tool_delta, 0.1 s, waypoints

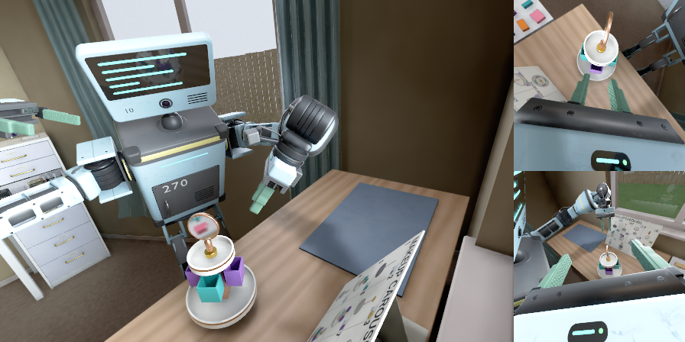R -429 43 468, 94 34 1, 3 -6 -100, 110. L -38 267 438, -59 80 5, 9 0 100, 35. Base. Camera 589, -6 40 91, 99 14 0

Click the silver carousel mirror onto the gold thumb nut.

done
